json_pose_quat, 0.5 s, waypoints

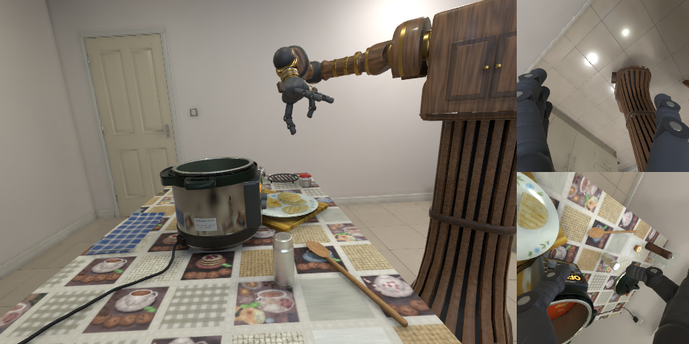R 484 -397 1091, 22 44 -87, 17 86 48, 67, tips 0 -51 145, 23 103 129, 0 35 136, -23 103 129. L 436 370 1191, 0 0 -100, 0 -100 0, 126, tips 0 76 145, 23 -74 147, 0 -74 147, -23 -74 147. Camera 1106 25 1114, -69 -69 -23, -70 71 -5
{"right": {"position": [0.484, -0.397, 1.091], "rotation": [0.090, 0.109, 0.960, 0.242], "gripper": 0.067, "thumb": [0.000, -0.051, 0.145], "index": [0.023, 0.103, 0.129], "middle": [0.000, 0.035, 0.136], "ring": [-0.023, 0.103, 0.129]}, "left": {"position": [0.436, 0.370, 1.191], "rotation": [0.000, -1.000, 0.000, -0.001], "gripper": 0.126, "thumb": [0.000, 0.076, 0.145], "index": [0.023, -0.074, 0.147], "middle": [0.000, -0.074, 0.147], "ring": [-0.023, -0.074, 0.147]}}

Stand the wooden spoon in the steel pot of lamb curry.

{"right": {"position": [0.514, -0.378, 1.016], "rotation": [0.190, 0.146, 0.895, 0.375], "gripper": 0.036, "thumb": [0.000, -0.030, 0.129], "index": [0.023, 0.102, 0.129], "middle": [0.000, 0.023, 0.131], "ring": [-0.023, 0.102, 0.129]}, "left": {"position": [0.435, 0.370, 1.189], "rotation": [0.000, -1.000, 0.000, 0.000]}}
